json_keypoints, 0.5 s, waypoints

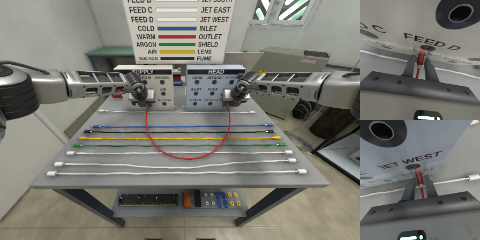R 673 -253 52, 56 0 -83, 1 -100 0, 25. L 673 173 52, 57 1 -82, 1 -100 0, 24. Base. Head 0 40. Camera 125 0 405, 76 0 -64, 0 -100 0
{"right": {"points": [605.4, -253.3, 151.2, 673.1, -230.6, 52.2, 673.4, -275.7, 52.3]}, "left": {"points": [604.1, 172.3, 150.4, 673.3, 150.8, 52.2, 672.8, 195.3, 52.2]}, "base": [0.0, 0.0, 0.000], "head": [0.001, 0.701]}

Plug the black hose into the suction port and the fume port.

{"right": {"points": [558.6, -247.0, 181.2, 629.6, -238.1, 82.2, 621.0, -282.4, 82.3]}, "left": {"points": [557.2, 179.1, 180.8, 629.3, 170.6, 82.7, 620.7, 214.2, 82.7]}}
